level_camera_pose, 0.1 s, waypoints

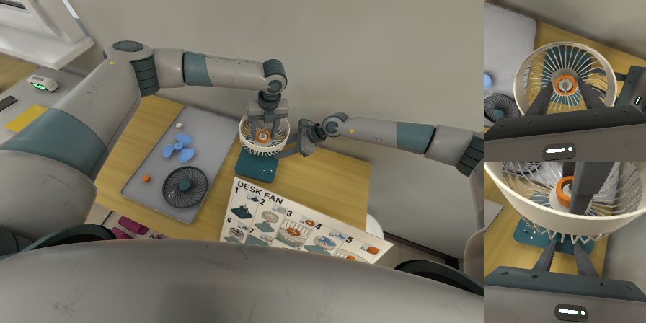R 155 686 441, -58 80 12, 20 0 98, 46. L 80 591 452, 0 100 0, 100 0 7, 64. Base. Head 6 60. Camera 1510, 0 87 49, 100 0 0
R539671360442580512520500598046 L520648363500600500600500507064 B500500500 E500500

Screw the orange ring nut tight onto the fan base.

R538675360442581511520500598046 L520648363500600500597500523064 E498498
